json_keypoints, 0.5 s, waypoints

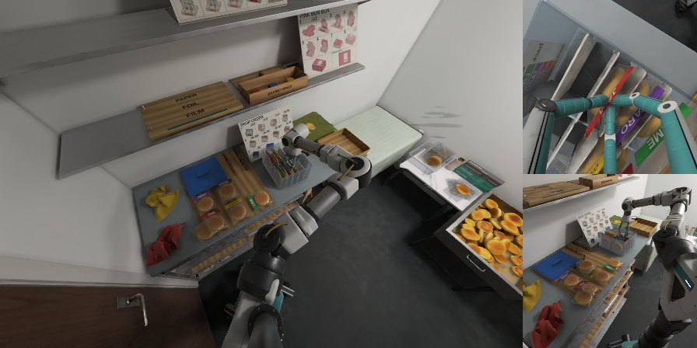R 82 -772 133, 0 0 -100, 64 77 0, 3, tips 0 -9 200, 6 4 200, -6 4 199. Base. Head -68 56. Camera 13 -79 1054, 21 -51 -84, -93 -37 0
{"arm": {"points": [82.8, -771.8, 252.9, 74.9, -780.7, 132.9, 89.5, -763.2, 132.8], "thumb": [0.0, -8.7, 199.6], "index": [5.9, 4.4, 199.8], "middle": [-6.2, 4.0, 199.1]}, "base": [0.0, 0.0, 0.000], "head": [-1.190, 0.982]}

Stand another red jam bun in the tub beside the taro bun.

{"arm": {"points": [82.9, -771.8, 252.9, 69.5, -787.2, 133.0, 95.1, -756.6, 132.9], "thumb": [0.0, -15.7, 199.6], "index": [13.7, 8.4, 199.2], "middle": [-14.2, 8.4, 199.1]}, "base": [0.1, 0.1, 0.000], "head": [-1.188, 0.982]}
